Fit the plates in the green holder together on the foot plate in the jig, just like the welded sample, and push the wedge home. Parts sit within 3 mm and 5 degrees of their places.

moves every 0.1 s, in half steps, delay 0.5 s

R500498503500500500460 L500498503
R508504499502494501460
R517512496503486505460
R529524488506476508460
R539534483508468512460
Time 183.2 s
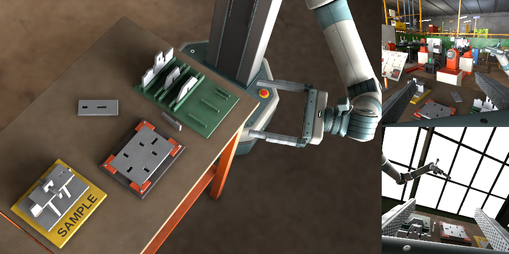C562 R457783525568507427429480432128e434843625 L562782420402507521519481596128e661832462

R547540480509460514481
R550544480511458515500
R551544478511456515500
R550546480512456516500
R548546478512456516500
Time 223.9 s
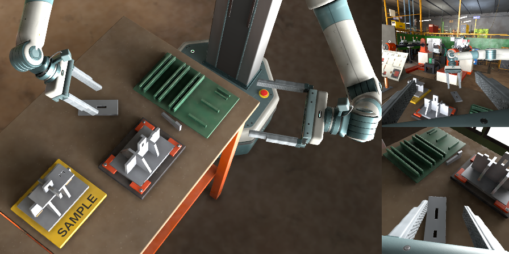C562 R454851464565576499499500400077e429789548 L562782420402507520519481596128e662831462

hold
R507516504
R512534505
R519554506
R522560506
R520556504e511528494
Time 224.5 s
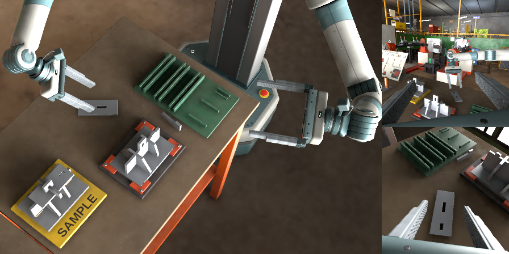C562 R452852466566575503504500400077e430790547 L562782420402507521519481596128e662831462

R517546505e509522492
R512532505
R507518504
R503508503
hold
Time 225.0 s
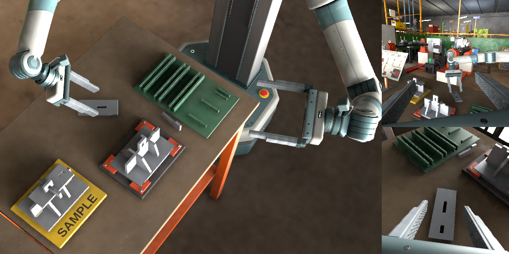C562 R455862467566575503504500400077e431795547 L562782420402507521519481596128e662831462

hold
R500498503500500500460
R500498503500500500460
R500498503500500500460
R499498504500500500490
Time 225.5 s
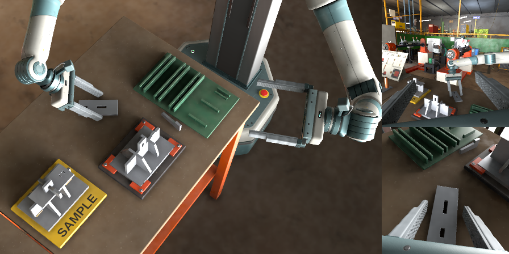C562 R457866467566575503504500400077e432797547 L562782420402507521519481596128e662832462

R499498504500500500490
R499498504500500500490
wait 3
R500498503
hold
hold
R502470501500504500500
R505444497500508500500
R515424486498520499500
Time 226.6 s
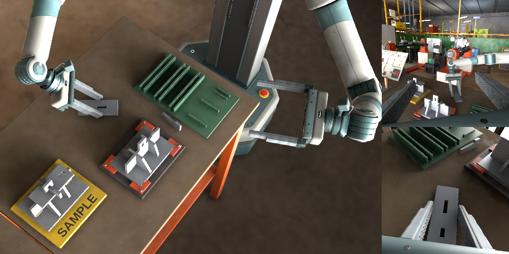C562 R457866467566575503504500400054e432797547 L562782420402507521519481596128e662832462

R524420479498534499500
R529428470498544499500
R530434465498548499500
R532442464500550497500
R532444464500550497500e478464531
R532446464500550497500
R530450465498550499500
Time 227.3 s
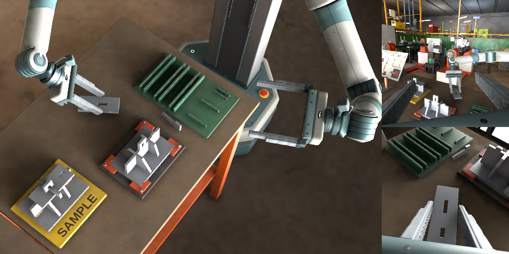C562 R459856464565576494491500400054e426791553 L562782420402507521519481596128e662832462

R530452465498550499500
R530454465498550499500
R529456467500550497500
R528458466500550497500
R528462468498550499500
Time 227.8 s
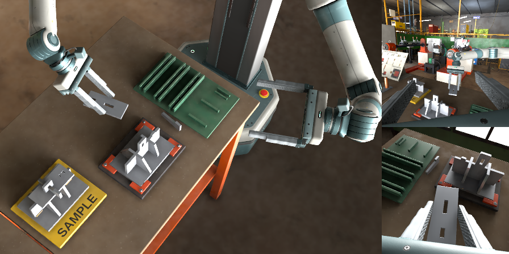C562 R466845456559576472457500410054e421783560 L562782420402507521519481596128e662832462

R528466468500550500500
R528468468500550500500
R528470468498550499500
R526474470498550499500e541416453
R527478473500550497500
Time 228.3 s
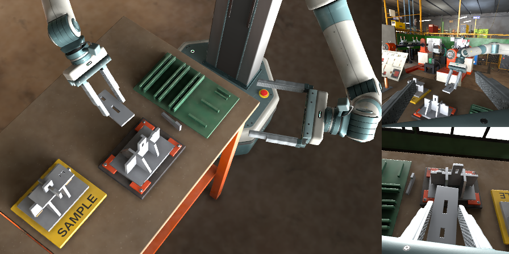C562 R471838449547575454430500429054e420775562 L562782420402507521519481596128e662832462

R527480473501550498500
R524484473501552498500
R525486471498552499500
R525488471497552500500
R527490473497550500500
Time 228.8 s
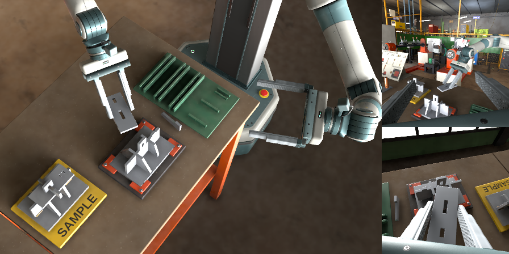C562 R477832441527575440409500458054e424758557 L562782420402507521519481596128e662832462

R525492474498550499500e557504433
R525496474498550499500e565502429
R525500474498552499500e572502427
R527502476497550500500
R525502477497550500500
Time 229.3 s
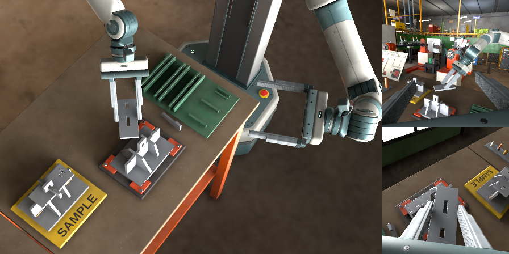C562 R482830434502576435400500496054e435751543 L562782420402507521519481596128e662831462

R524502479499550502500
R523504480500548500500
R522502484500540500500
R516502490497528500500
R508498497497516500500
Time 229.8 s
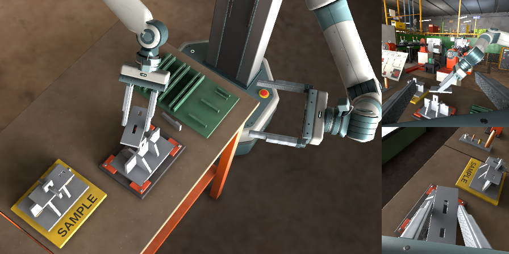C562 R487830429482576437404500529054e446751532 L562782420402507521519481596128e662832462

hold
hold
hold
hold
hold
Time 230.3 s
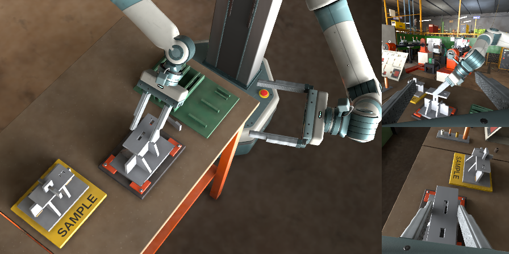C562 R492832424463576446418500557054e461754520 L562782420402507521519481596128e662832462

R503506503
R503516503500500503500
R502518501
R500512503
R499504504
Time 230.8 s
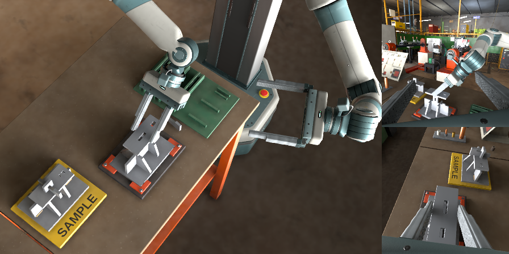C562 R492832424462575447419501559054e462754519 L562782420402507521519481596128e662832462

R496500507
R495500509
R495500509
R498502506
R497502503
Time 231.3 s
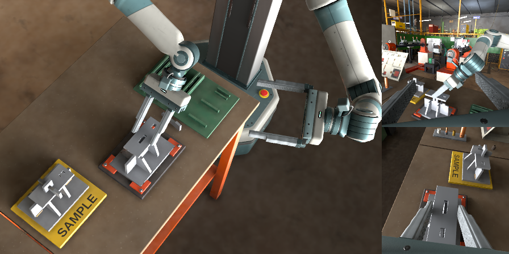C562 R492835423461575447419500559054e463756518 L562782420402507521519481596128e662832462

R502504501
R504504501
hold
R503498503
hold
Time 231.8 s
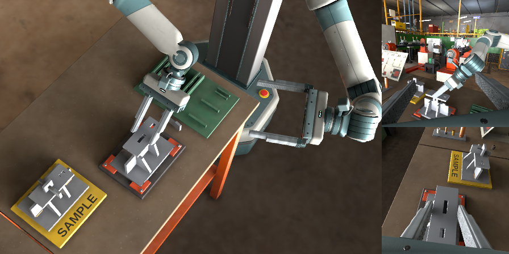C562 R492836424461575447419500559054e463757518 L562782420402507521519481596128e661832462

hold
R502514504e509508492
R502530504
R502538504
R500534503
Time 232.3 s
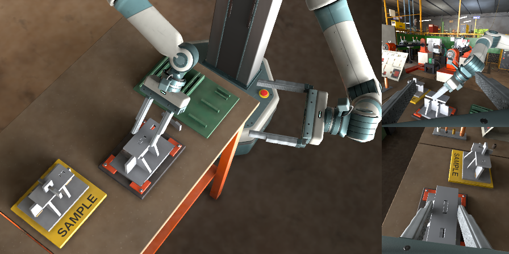C562 R492837424461575447419499559054e463758518 L562782420402507521519481596128e661832462

R500526503
R500520503
R502512504498500499500
hold
hold
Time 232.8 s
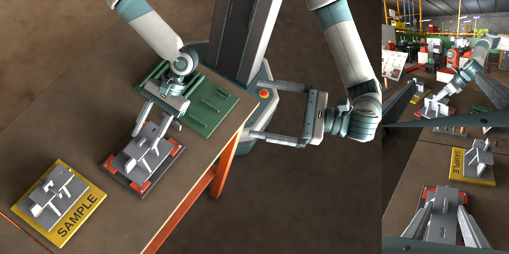C562 R492842424460575447419499559054e464759517 L562782420402507521519481596128e662832462

hold
R500502503500500500518
hold
hold
hold
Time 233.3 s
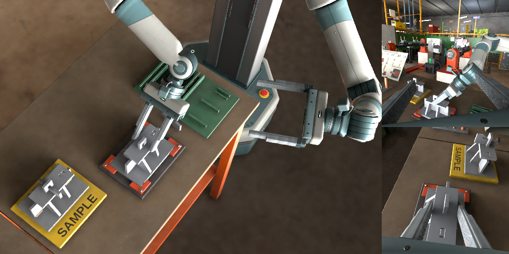C562 R492846424461575447420500559054e464763517 L562782420402507521519481596128e661832462

R503486508 L492510509497504497460
R510464519 L479532518495510493460
R518438534 L461560529491516489460
R523414550e494436516 L445584542488522484460
R510412567499496502500 L437600548482528481468
R483428586499492502500 L433610553482530479500
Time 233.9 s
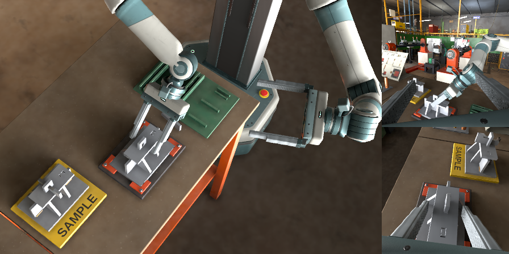C562 R492846423461575447419500559072e464763516 L562782420402507521519481596128e661832462

R454452598497490503500 L431616554480532477500
R432472605496488502500e406468583 L428618554480532477500
R423484608495486503500e400478593 L428618554479532479500
R419490610495484503500e399484603 L430618553477532480500
R421490609496484505500e402490608 L431618551477532480500
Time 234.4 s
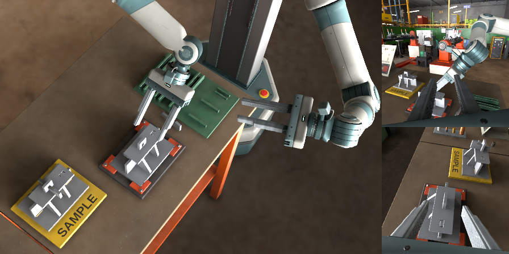C562 R495834430461575446419500559072e462754520 L554795425406516531529486595038e657834461

R425490604495486503500e408498611 L432616550477532480500
R432492592496488502500e422502604 L434616548477530480500
R447494573497490503500e440500586 L435612547476530482500
R465496549499494502500 L443600541479526484500
R483498528 L455578533484522488500
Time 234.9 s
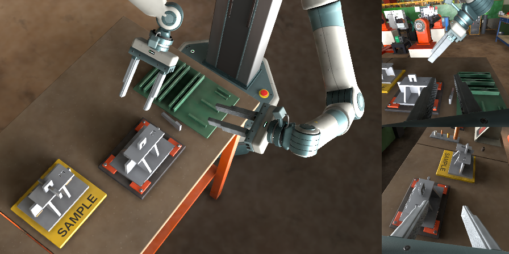C562 R481828453465571439413500550072e439746541 L538822436421536549550494586038e642838457

R494498513 L470554522488514492500
hold
hold
hold
L500498503498500499500
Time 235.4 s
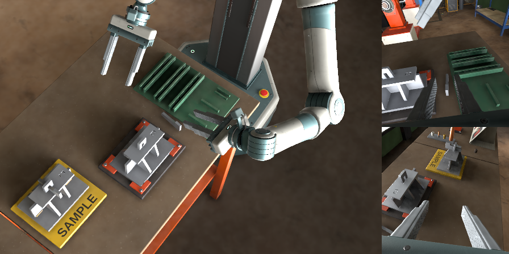C562 R470827468469569435410500543072e427746557 L525845445438553557567499574038e628841456

hold
L499502504500500500483
L493516508500500500500
R500498503 L487536515
L480552520
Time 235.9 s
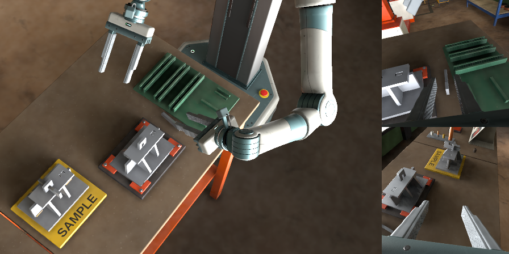C562 R469826469469569435410500543072e427746558 L522850447442557558570500571038e625841456

L479560521498500499500
L482556521e483528522
L487546518
L491532513
L493520508
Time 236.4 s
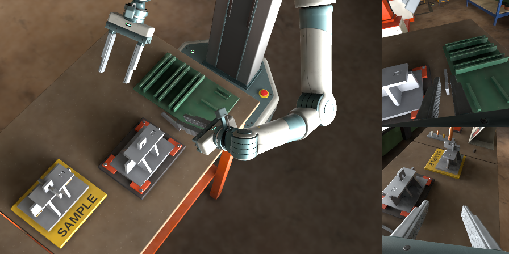C562 R469826469469569435410500543072e427746558 L521853448442557558570499571021e625842457

hold
hold
hold
L500498503500500500479
hold
